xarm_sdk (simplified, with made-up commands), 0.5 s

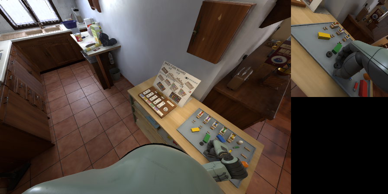R 391 -350 857, 0 0 -100, 95 -30 0, 38, tips 19 28 149, 31 85 150, 8 84 150, -14 49 79. Base. Camera 104 25 1614, 62 21 -76, 32 -95 0
arm.set_servo_cartesian([390.8, -350.1, 857.0, -180.0, 0.1, 72.6])
arm.set_gripper_position(277)
arm.move_thumb(19.4, 27.7, 148.6)
arm.move_index(30.8, 84.5, 149.7)
arm.move_middle(8.2, 84.3, 150.0)
arm.move_ring(-13.8, 49.0, 79.2)
base.move(0.0, 0.0, 0.0)

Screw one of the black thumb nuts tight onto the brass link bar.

arm.set_servo_cartesian([390.5, -349.2, 847.9, -180.0, 0.0, 72.5])
arm.set_gripper_position(232)
arm.move_thumb(19.3, 31.7, 148.6)
arm.move_index(30.8, 81.0, 149.7)
arm.move_middle(8.2, 79.8, 150.0)
arm.move_ring(-13.8, 48.9, 79.3)
